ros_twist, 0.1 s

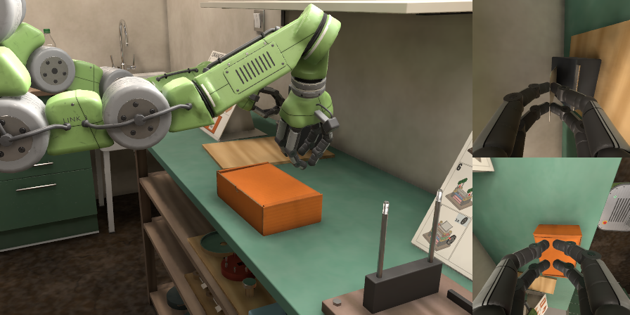R 605 -165 176, 15 31 -94, -99 0 -16, 4, tips 18 -10 147, 18 10 147, -18 10 147, -18 -10 146. L 840 360 143, 90 -9 -43, -42 4 -90, 0, tips 18 4 146, 18 -7 146, -18 -7 146, -18 4 145. Base. Camera 144 -901 470, 38 87 -32, 92 -40 -1

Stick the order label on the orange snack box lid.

right_twist: {linear: {x: 0.000, y: 0.000, z: 0.000}, angular: {x: 0.00, y: 0.00, z: 0.00}}
right_gripper: {position: 0.004}
right_thumb: {thumb_x: 0.000, thumb_y: 0.000, thumb_z: 0.000}
right_index: {index_x: 0.000, index_y: 0.000, index_z: 0.000}
right_middle: {middle_x: 0.000, middle_y: 0.000, middle_z: 0.000}
right_ring: {ring_x: 0.000, ring_y: 0.000, ring_z: 0.000}
left_twist: {linear: {x: -0.094, y: 0.005, z: 0.070}, angular: {x: 0.01, y: 0.13, z: 0.00}}
left_gripper: {position: 0.000}
left_thumb: {thumb_x: 0.000, thumb_y: 0.000, thumb_z: 0.000}
left_index: {index_x: 0.000, index_y: 0.000, index_z: 0.000}
left_middle: {middle_x: 0.000, middle_y: 0.000, middle_z: 0.000}
left_ring: {ring_x: 0.000, ring_y: 0.000, ring_z: 0.000}
cmd_vel: {linear: {x: 0.000, y: 0.000}, angular: {z: 0.00}}
